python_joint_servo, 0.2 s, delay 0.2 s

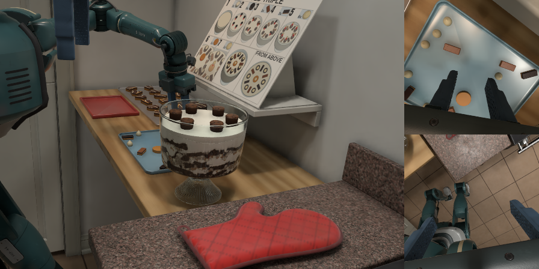R joints 159 61 -110 111 -43 116 -125, 280 -281 394, 0 1 -100, 0 -100 -1, 110. L joints 112 59 -116 107 -91 80 -93, 469 314 114, 13 11 -98, 65 -76 0, 42. Torso joints 400. Camera 391 -877 487, 12 93 -35, 99 -10 7
right.servo_j([2.771, 1.061, -1.925, 1.932, -0.757, 2.016, -2.181])
right.gripper.move(0.110)
left.servo_j([1.961, 1.023, -2.020, 1.861, -1.587, 1.399, -1.624])
left.gripper.move(0.042)
torso.move(0.400)

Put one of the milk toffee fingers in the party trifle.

right.servo_j([2.771, 1.062, -1.925, 1.933, -0.758, 2.016, -2.181])
left.servo_j([1.882, 1.143, -2.094, 1.814, -1.644, 1.265, -1.873])
